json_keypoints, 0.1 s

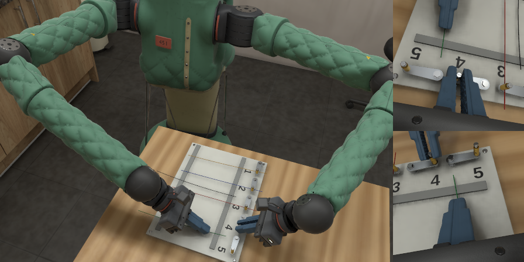R 814 255 823, 5 76 -64, 100 -7 0, 0. L 793 350 837, -9 -70 -71, -99 13 0, 8. Base. Camera 1289 333 1679, -68 -15 -71, -22 98 1
{"right": {"points": [807.3, 163.9, 900.6, 803.5, 256.2, 823.4, 823.5, 254.8, 823.4]}, "left": {"points": [804.4, 434.6, 921.6, 779.5, 352.2, 836.9, 807.0, 348.5, 836.9]}, "base": [0.0, 0.0, 0.000]}

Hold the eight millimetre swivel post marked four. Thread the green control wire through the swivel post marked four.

{"right": {"points": [804.1, 164.4, 905.8, 800.7, 256.6, 828.4, 820.8, 255.1, 828.3]}, "left": {"points": [803.5, 435.5, 921.4, 783.5, 352.2, 836.8, 803.3, 349.8, 836.8]}}
